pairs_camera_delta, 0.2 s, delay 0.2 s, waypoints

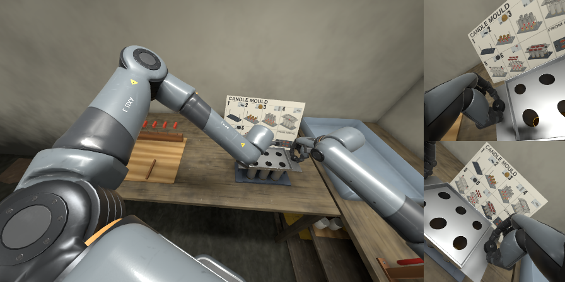R 378 70 635, 1 73 69, -4 -69 73, 10, tips 15 27 123, 25 65 124, 6 44 72, -13 40 63. L 135 59 646, -1 72 70, 24 68 -70, 11, tips 17 -26 123, 25 -64 125, 6 -43 72, -13 -40 63. Base. Head 27 45. Camera 647, 0 -71 -70

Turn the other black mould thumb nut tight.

R: position x=+1 y=+1 z=+0 rotation rx=+0.5 ry=+18.9 rz=+17.9 grip=-10 thumb thumb_x=+3 thumb_y=+13 thumb_z=-3 index index_x=-1 index_y=-14 index_z=-4 middle middle_x=+0 middle_y=+0 middle_z=-2 ring ring_x=+0 ring_y=+0 ring_z=-2 | L: position x=+0 y=-1 z=+2 rotation rx=+0.0 ry=+18.9 rz=+17.9 grip=-11 thumb thumb_x=+1 thumb_y=-14 thumb_z=-4 index index_x=-1 index_y=+13 index_z=-4 middle middle_x=+0 middle_y=+0 middle_z=-2 ring ring_x=+0 ring_y=+0 ring_z=-2 | base forward=+0 left=+0 turn_left=+0.0
